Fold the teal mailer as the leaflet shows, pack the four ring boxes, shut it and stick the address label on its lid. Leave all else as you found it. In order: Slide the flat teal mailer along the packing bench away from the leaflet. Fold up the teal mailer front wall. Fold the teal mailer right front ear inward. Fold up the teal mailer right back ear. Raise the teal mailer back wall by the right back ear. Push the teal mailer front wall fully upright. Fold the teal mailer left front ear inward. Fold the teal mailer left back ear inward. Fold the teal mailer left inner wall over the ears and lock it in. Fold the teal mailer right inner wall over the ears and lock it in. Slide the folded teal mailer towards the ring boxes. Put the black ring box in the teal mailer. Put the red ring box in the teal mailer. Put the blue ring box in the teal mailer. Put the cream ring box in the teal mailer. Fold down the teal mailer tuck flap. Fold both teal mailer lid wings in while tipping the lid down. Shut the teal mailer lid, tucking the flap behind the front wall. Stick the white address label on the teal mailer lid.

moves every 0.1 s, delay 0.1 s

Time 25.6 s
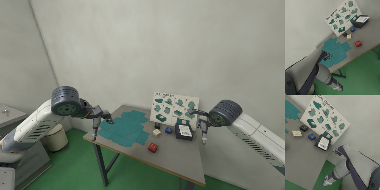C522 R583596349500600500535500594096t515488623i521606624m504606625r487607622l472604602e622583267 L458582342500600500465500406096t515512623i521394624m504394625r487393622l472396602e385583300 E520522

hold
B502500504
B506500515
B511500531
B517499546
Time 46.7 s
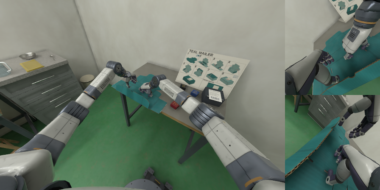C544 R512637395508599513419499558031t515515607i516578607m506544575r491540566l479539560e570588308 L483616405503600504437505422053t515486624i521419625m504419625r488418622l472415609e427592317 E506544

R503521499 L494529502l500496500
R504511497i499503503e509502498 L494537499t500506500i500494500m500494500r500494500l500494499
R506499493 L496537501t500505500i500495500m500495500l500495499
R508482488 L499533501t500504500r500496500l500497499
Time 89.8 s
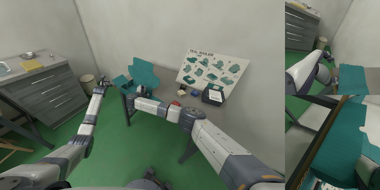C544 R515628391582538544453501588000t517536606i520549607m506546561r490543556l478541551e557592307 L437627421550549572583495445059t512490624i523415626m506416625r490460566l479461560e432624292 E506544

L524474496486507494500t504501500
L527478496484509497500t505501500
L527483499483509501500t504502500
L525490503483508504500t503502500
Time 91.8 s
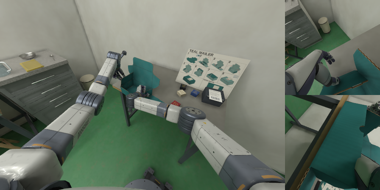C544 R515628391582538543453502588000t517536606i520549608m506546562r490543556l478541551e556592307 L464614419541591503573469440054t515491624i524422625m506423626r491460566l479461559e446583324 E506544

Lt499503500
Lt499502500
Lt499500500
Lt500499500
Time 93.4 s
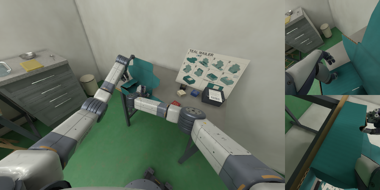C544 R515628391582538543453502588000t517536606i520549608m506546562r490543556l478541551e556592307 L473616414528596509574484435036t516477624i524425625m506425625r490460566l478461560e449591321 E506544

L507520497507500509500t499506501i500501500m500501500
L504520500505500507500t500496500
L502521501504500505500t500485498i500504500m500504499r500500498l501500498
L500517502503500504500t501476495i499508499m500508498r500500497l501500497
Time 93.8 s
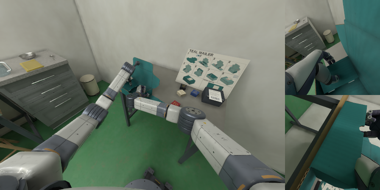C544 R515628391582538543453502588000t517536606i520549608m506546561r490543556l478541551e556592307 L475622412518597517575497434041t516483625i524427625m506427625r490460566l478461560e448598317 E506544

L499511503503500505500t501484497i499506499m500506499
L497506504504500505500t500493499m500503500r500500497l500500497
L497505504504499505500t499498500i500503500m500503500l500499498
L497504504504499505500m500502500r500499498
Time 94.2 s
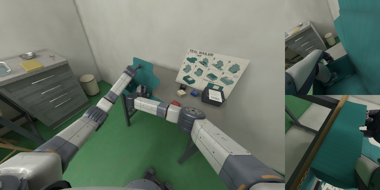C544 R515628391582538543453501588000t517536606i520549608m506546561r490543556l478541551e556592307 L475624412513597522575505434024t516472623i523432625m506432624r490460563l479461556e448601316 E506544

L497504505504499505500m500502500r500499500l500499500
L498504505504500505500t499495499l500500501
L497504505504500505500i500501500m500501500
L498503504503500504500t500494499i500501500m500501500e494499500
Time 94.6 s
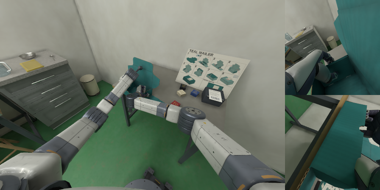C544 R515628391582538543453501588000t517536606i520549608m506546561r490543556l478541551e556592307 L474624413506596527574514435023t515472624i523434625m506434624r490459562l479460556e447602315 E506544

Le488494503
L498503504m500501500
Lt500494499i500501500e492494503
Lm500501500
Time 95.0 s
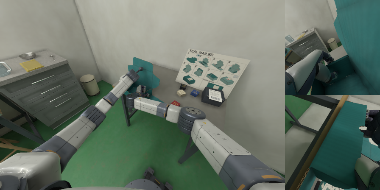C544 R515628391582538543453501588000t517536606i520549608m506546561r490543556l478541551e556592307 L474624413504595529574517435021t516472624i523435625m506435624r490459562l479460556e445601315 E506544

hold
hold
R500503503500500500500 L500503503
hold
Lt500494499i500501500m500501500
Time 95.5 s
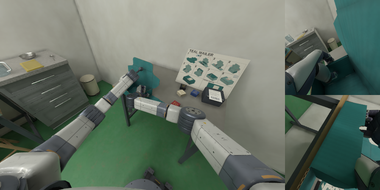C544 R515628391582539543453502588000t517536606i520550608m506546562r490543556l478541551e556592307 L474624413504596529574517435020t516471624i523436625m506436624r490459562l479460556e444600316 E506544

Li500502500
hold
Lt501495499m500502499
R501505501 Lt501494499i500502499m500502500
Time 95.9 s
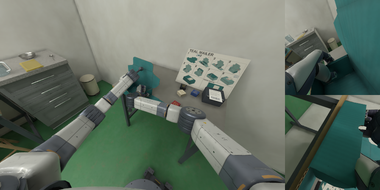C544 R515628390582539543453501588000t517536606i520549608m506545562r490543556l478541551e556592306 L474624413504596529574517435018t515470624i523436625m506436624r490459562l479460556e444600315 E506544

R503507501502500497500 L498502501i500503499
R504510501503500496500 L498501501t501492498m500503499
R505512501503500495500 Lt501491498i499504499m500504499
R507514502503499495500 Lt501490498i499505499l500500499
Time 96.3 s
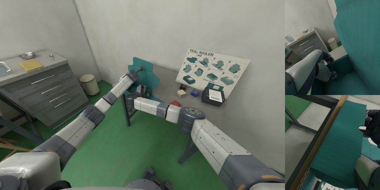C544 R515628391582537543453500588000t517536606i520549608m506546562r490543556l478541551e556592306 L474624413504596529574517435017t516469624i524436625m506437625r490459562l479460556e444600315 E506544

R507515502 L499502503502500502500t501489497m500504499r499500499
R507515502502500496500 L499502503503500503500t501489497i500506499m500505498
Lt501487496i500507498m499506498
L499502504499500499500t501486496i499507498r500500499
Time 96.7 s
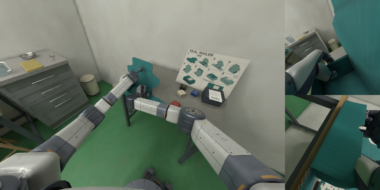C544 R515628391582537544453500588000t517536606i520550607m506545561r490543556l478541551e556593307 L474624413502595531574520435014t516467624i523438625m507438624r490459561l478460556e443601315 E506544

L498502505495500494500t501484495i499508498m499506498l501500499
L498501505491500491500t501483494m500507497
L498502505490500489500t502481493r500500499
L498502505489500489500t502479493i499508497m500507497l500499499
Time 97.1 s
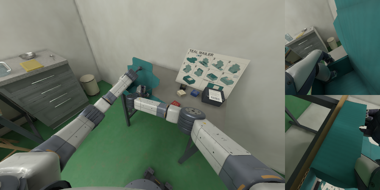C544 R515628391582537544453500588000t517536606i520550607m506545561r490543556l478541551e556593307 L473624413508596527575512435013t515468624i524439625m506440624r490459561l479460555e443599316 E506544

L498502505490500489500
L498502505490500489500t502478492i498509497m500508497r500499499
L498502505490500488500t503476491m500509497r500499499
L499503504t503475490i498509497
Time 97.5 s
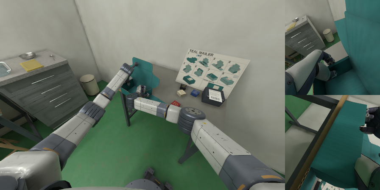C544 R515628391582537544453500588000t517536606i520550608m506545561r490543556l478541551e556593307 L473624414522597514575493434011t515467624i524441624m506441624r490459560l478459554e445596318 E506544

L501503502501500502500t503474489i499509497m499509496r500499498l500500499
L503503500508500510500t503472489i499510497m499510496l500499498
L504504499511500514500t503474489i499509497m499509496r500499497
L505505499511500514500m499510496l500499498
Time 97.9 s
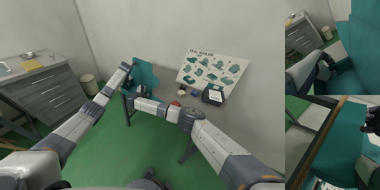C544 R515628391582537544453501588000t517536606i520550608m506545561r490543556l478541551e556593307 L473624414522597514575492434010t515466624i524441625m507441624r490458558l478459553e445596318 E506544

L505505499512500515500t503472488i498513495m499512494
L505506499512500515500t503471487i497515494m499514493
L505506499512500514500i497517493m499516492
L505507499510500512500t503471487i497518493
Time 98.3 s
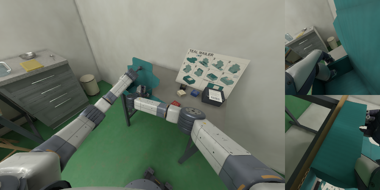C544 R515628391582538544453501588000t517536606i520550608m506545561r490543556l478541551e556593307 L474624413504595529574517435010t516464623i524438626m507439625r490457556l478458551e444600316 E506544

L504510500507500509500i497521492m498518491
L504513501t502472487i496522491m498520490
L503517502501500503500e499502498
L501519502i496524490m501521488e499502498
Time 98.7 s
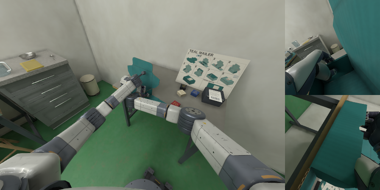C544 R515628391582538543453501588000t517536606i520550608m506545562r490543556l478541551e556593307 L474625413493592540571532438010t517461622i524436626m504437626r490457556l478458551e444603314 E506544

hold
hold
L503519501498501501500
hold
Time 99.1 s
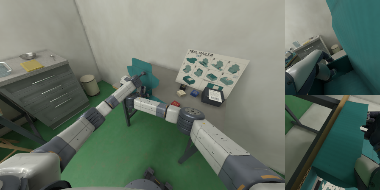C543 R515629391582538542454503589000t516536606i520550607m506545561r490543556l478541551e555593307 L474625414492591541572533439007t517461622i523438626m511439626r490457556l478458551e444602315 E506544

R500504504500500500500 L501504504499500500500
hold
L501506503i498519492
R499502505501499499500
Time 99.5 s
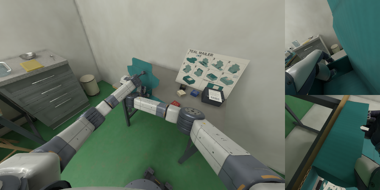C544 R516629390582540540455504589000t515536606i520550607m506546560r490543556l478541551e556593307 L474624414493591541572533439007t516462623i523439626m510440625r490457556l478458551e444602315 E506544

hold
hold
R500503503
Le496498501
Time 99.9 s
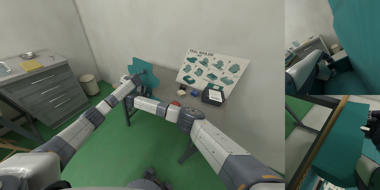C544 R515629390582541540455504589000t515536606i520550607m506546561r490543556l478541551e555592306 L473624414493591540572532439003t516461622i524442625m510442624r490457556l478458551e444602314 E506544

Le490489505
L502504500e485481509
Le484477510
Le486477510
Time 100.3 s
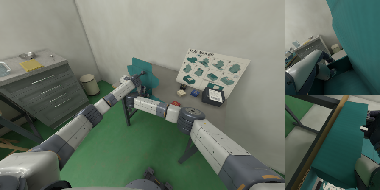C544 R515629390582540541454503589000t516536606i520549608m506546561r490543556l478541551e556592306 L473625413492591540572533439003t517460622i524441625m510442624r490457556l478458551e440598316 E506544

Le488476510
Le490474510
Lt503475488m495517490e492474509
Le494473508
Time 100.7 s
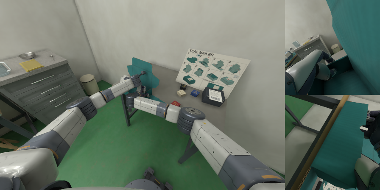C544 R515629390582540541454503589000t516536606i520549608m506546561r490543556l478541551e556592306 L473625413492591540572533439003t517460622i524441625m510442624r490457556l478458551e436588320 E506544

Le496473508
Le498472508
Le500472507
Le502474506
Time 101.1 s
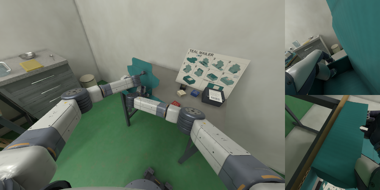C544 R515629390582540541454503589000t516536606i520549608m506546561r490543556l478541551e556592306 L473625413492591540572533439003t517460622i524441625m510442624r490457556l478458551e434578323 E506544

L501504500
hold
Lt504475488m495518489
hold
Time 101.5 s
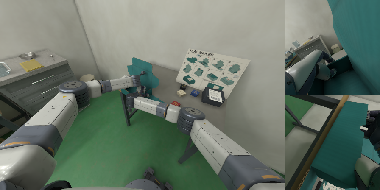C544 R515629390582540541454503589000t516535606i520549608m506546561r490543556l478541551e555592306 L473625413492591540572533439003t517460622i524441625m510442624r490457556l478458551e434571325 E506544

hold
R502505502502500497500
R504507504504500496500 L501505500m498517489
R506509504505500495500 L501507499499500500500
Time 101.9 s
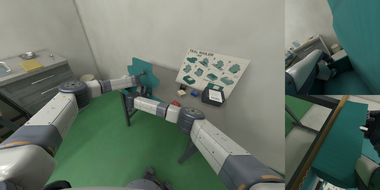C544 R515629390582540541454503589000t516535606i520549607m506546561r490543556l478541551e555593306 L473625413493591540572533439003t517460622i524441625m507442624r490457556l478458551e434571325 E506544

R507511505504500495500 L501510499497499501500
R508512505503500495500 L501515500t504476489m500516491
R508512506503500496500 L501518500
L501518500e501503499
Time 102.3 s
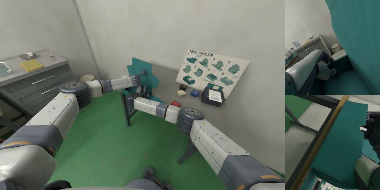C544 R515629391582537543453502588000t516535606i520549607m506546561r490543556l478541551e555593307 L473625414492592539572533439003t517459622i524441625m503442624r490457556l478458551e435571326 E506544

Lt502473486i497516493m505513493
hold
hold
hold
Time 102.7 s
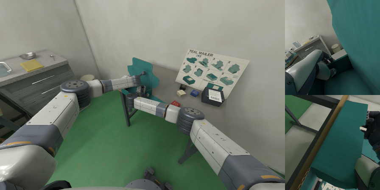C544 R515629392582538542453502588000t516535606i520549607m506546561r490543556l478541551e555593307 L473625414491592539572533439003t517459622i524440625m503441624r490457556l478458551e436571326 E506544

L500515500498500498500t501480491i497513495m502511495
R508512505 L501514500t500487495i498509497m501508497
L501512501498500497500t500496499i499503499m500503499
L501510501498499497500t499501500i500499500m499500500
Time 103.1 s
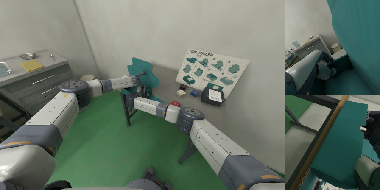C544 R515628392582538543453502588000t516535606i520549607m506546561r490543556l478541551e555593307 L473625414492592538572532438003t518458622i525439625m505440625r490457556l478458551e435570326 E506544

L501509501498499497500t499503500i500498500m499498500
L501508501498500498500t499505500i500496500m499496500
L501512501499500498500t498512501i499494499m500493499r500502504l501502502
L501518501t498512502m502493500r500501505l500501503
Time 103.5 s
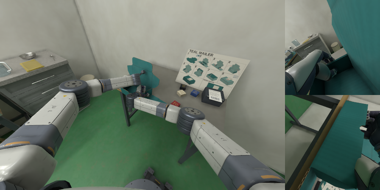C544 R515628391582538543453502588000t516535606i520549607m506546561r490543556l478541551e555593307 L474625413494593535573529438010t517461622i525436626m504437625r490457556l478458551e435570326 E506544

L501523501i499498500m502497500r500502509l501502506
R507512504503500496500 L500526502t499506501i500499500m502499500r500501506l500501503
R507509503500496501500 L499518503r500501506l500500502
R507506501497493506500t503515491i503488491 L498507504t500503500i500499500m501498500r500501507l500500502
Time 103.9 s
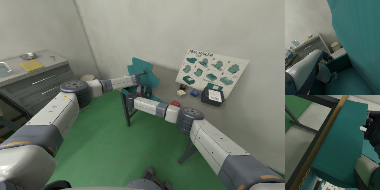C543 R515628392582538542454501589000t516535606i520549607m506546561r490543556l478541551e555593308 L474625413493593536573529438027t515473624i524431625m506432625r490459562l478460556e435571327 E506544

R507503500495490509500t501505497i501496497 L497494504r500500508
R507501499495491509500t500499500i500501500m500501500 L497480504t500503500i500498500m500498500r500500509e490487500
R506500499495492508500t500496500i500503501 L499468503500502498500r500500504l501500501e490480501
R504500498495493507500t500498501i500501501 L502466500500504499500m500499500r500500499l501500501
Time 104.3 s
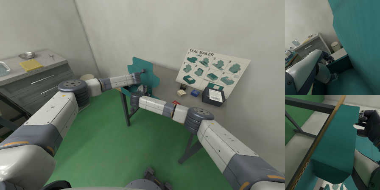C544 R516629389573549548445501583000t516535606i520550607m506546561r490543556l478541551e566593305 L474622412494594535573528438031t515476624i524430625m507430625r490460570l478460558e434569325 E506544

R503499498495493506500t500497500i499502500 L502477498498509501500r500501497
R502499498495493506500t500494500i498511500m500499503r500499502l500499501 L501491498497514502500m500499500r500501497l500501501
R501499498495493506500t500493501i498512500m500497507r500498504l500499503 L501500498496518503500r500500498
R501500498495493507500t501495500m500499506r500497505l500499503 L502501498496519503500t500501500i500499500r500500498
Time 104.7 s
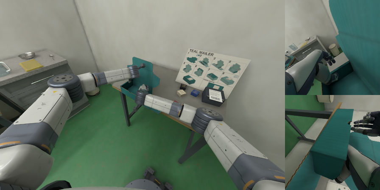C544 R517629389563559550437501578004t516531606i519554608m506546562r490543556l478541551e573593305 L474613412497594533566527430034t515478624i524428625m506429625r490461569l479461559e429563324 E506544

R502500498495494507500t500496500i499506500m500498507r500499506l501499506 L503501498496520503500m500499500
R502498498495494506500t500497500i499504500m500500506 L503501498496520502500r500499499e484494496
R501491498496495504500t500498500r500500502l500500503 L502501498496520502500
R499482497497497503500t501502500m500500503r500500502l500500502 L502500498495520502500t500501500m500499500
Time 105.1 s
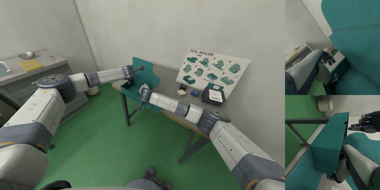C544 R517629388554567551431501572015t517524606i517565608m506543571r490540563l479540557e579592304 L475613411501596528544525414036t515478624i524427625m506428625r490460567l478461559e422562322 E506544

R497475496t501504500m500500502r500500502 L503501497495520503500
R497471494t500501500i500503500e504486505 L503501498496519503500t500502500i500499500
R501474483500499500500r500500502e511489502 L503501498496519503500
R505478470500498500500t499495500i499505500l500499501e520493497 L502501498496519502500m500499500
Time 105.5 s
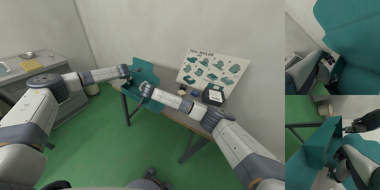C544 R516621386550570551429501570014t517526607i517567608m506544574r490540565l478540559e581589305 L477614410504598522519521404037t515479624i524427625m506427625r490460567l478461559e417560321 E506544

R508483457499497501500e526499492 L503501498495520502500
R509483452499497501500t499494500i499505500e527500490 L503501498495520503500i500499500
R509485449498497501500i500504499e526500490 L503501498495520503500
R509486450498498501500t500496500i500505499 L503501498496520503500
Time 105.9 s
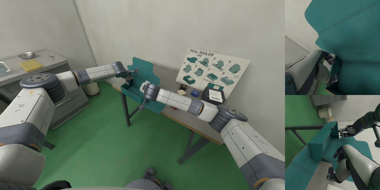C544 R518613372548571552426500567022t516521607i517572608m506544574r490540566l478539560e590587302 L478614409505599514493515401039t515480624i524426625m506426625r490460567l478461559e414559319 E506544

R508488458498498501500t500497500 L503501498496520503500
R506491468 L503501498496520503500t500501500m500499500
R504496482 L504501498496520503500e505499503
L503502498495520503500i500499500
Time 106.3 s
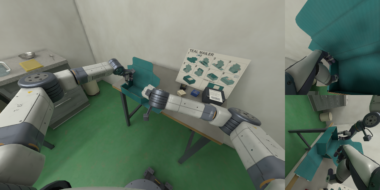C544 R521607356545572553424500565028t516517607i516577607m506544574r490540566l478539560e597587299 L479614408504600508467509406040t515480624i524426625m506426625r490460567l478461559e414559319 E506544

L503501498495520503500
L503501498495520503500t500501500m500499500
L504501498496520503500
L504501498496519503500i500499500
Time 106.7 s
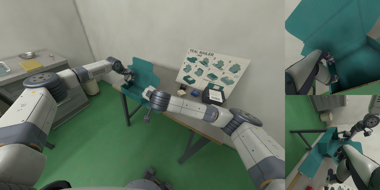C544 R522607354545572552424501565029t516517607i516577607m506544574r490540566l478539560e598587299 L480614406501600501443501418041t515481624i524425625m506425625r490460567l478461559e417560321 E506544

L503502497496519503500
L504503497496519502500
L504510497497516502500
L505520496498511501500
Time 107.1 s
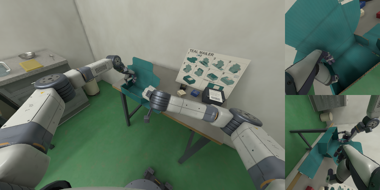C544 R522607354545572552424501565029t516517607i516577607m506544574r490540566l478539560e598587299 L481615405497600496424495435043t515482624i524424625m506424625r490460567l478461559e423562323 E506544

L506531494
L507537494e503515499
L506537494500500501500
L505533496
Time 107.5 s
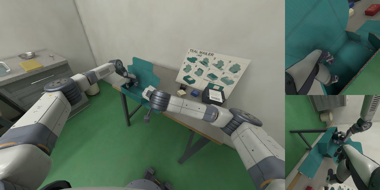C544 R522607354545572552424501565029t516517607i516577607m506544574r490540566l478539560e598587299 L484625403496600494418493443043t515482624i524424625m506424625r490460567l478461559e426568323 E506544

L502527498
L501522499
L498519499t500501501i500498501
L498519499m500496502
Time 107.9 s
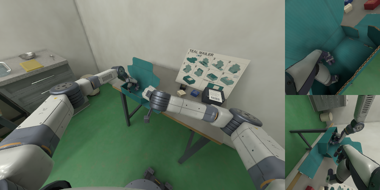C544 R522607354545572552424500565029t516517607i516577607m506544574r490540566l478539560e598587300 L485633403496600496418494443040t515482624i524426624m506427624r490460567l478461559e427572324 E506544

Li500496502
Li500494502m500494502
Li500493502m501493502
Li500492502m501492502
Li500491502m501492503
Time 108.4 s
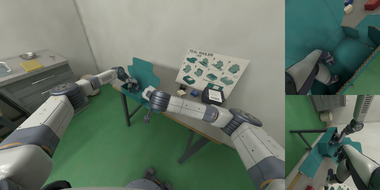C544 R522607355545572552424500565029t516517607i516577607m506544574r490540566l478539560e598587300 L486633404498600496418496443040t514483625i523428624m506427624r490460567l478461559e427572324 E506544

R500500503 Lm501492503
R500499503 Li501490502m501491503
L497519499i501490502
Li501489502m500491503
Lm500491503
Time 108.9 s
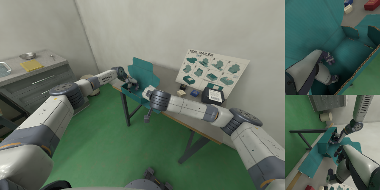C544 R522606355545572552424500565029t516517607i516577607m506544574r490540566l478539560e598587300 L486633404498600497418496443041t514483625i524427625m506426625r490460567l478461559e427572324 E506544

Li501488502m500491503
Ri500500501 Li501488501m500490502
Rt501498504i500503506m499500504
Rt503491512i501512514m499504522 Li501487500
R500502504t499482516i504522516m498527543 Li501487501
